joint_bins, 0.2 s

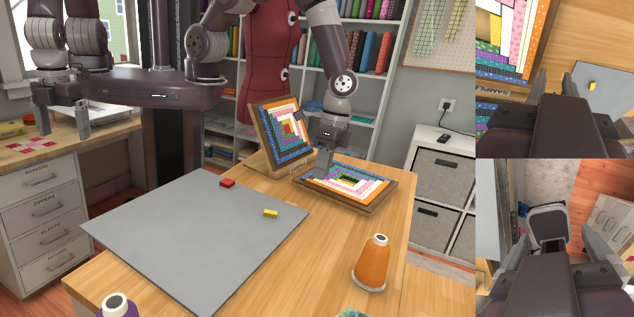R joints -18 2 45 107 0 27 18, 332 -104 861, 0 0 -100, 0 -100 0, 94. L joints 65 37 28 88 15 30 -11, 251 535 793, 12 -8 -99, 91 -38 14, 31. Torso joints 639. Base. Camera 967 407 1130, -90 -11 -41, -15 99 5

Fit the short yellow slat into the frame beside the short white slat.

128 128 128 128 128 128 128 255 100 123 130 141 117 113 180 84 128 128 128 128
